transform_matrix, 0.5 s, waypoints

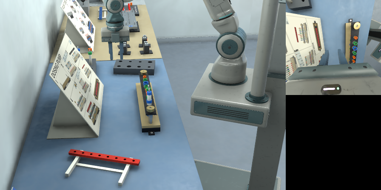R 496 190 205, -1 0 -100, -91 -41 0, 30. Base. Camera -135 1564 844, 31 -82 -48, -94 -35 -1
matrix: 0.414 -0.910 -0.006 0.496 -0.910 -0.414 0.003 0.190 -0.005 0.004 -1.000 0.205; gripper: 0.030
base: 0.000 0.000 0.000

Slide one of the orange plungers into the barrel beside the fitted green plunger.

matrix: 0.415 -0.910 0.002 0.671 -0.910 -0.415 0.000 0.092 0.001 -0.002 -1.000 0.203
